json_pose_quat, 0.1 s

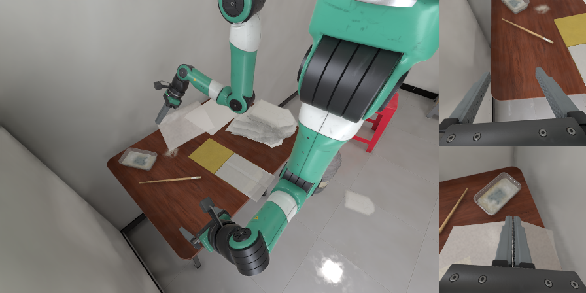R 311 -332 867, 65 9 -76, 13 -99 -1, 2. L 240 151 886, 35 -63 -69, -88 -48 0, 80. Base. Camera 225 391 1456, -17 -64 -75, -96 28 -2
{"right": {"position": [0.311, -0.332, 0.867], "rotation": [0.027, -0.936, -0.060, -0.347], "gripper": 0.002}, "left": {"position": [0.240, 0.151, 0.886], "rotation": [0.199, 0.791, -0.470, 0.337], "gripper": 0.080}, "base": [0.000, 0.000, 0.000]}

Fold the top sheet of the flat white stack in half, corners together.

{"right": {"position": [0.339, -0.287, 0.868], "rotation": [0.070, -0.923, -0.164, -0.341]}}
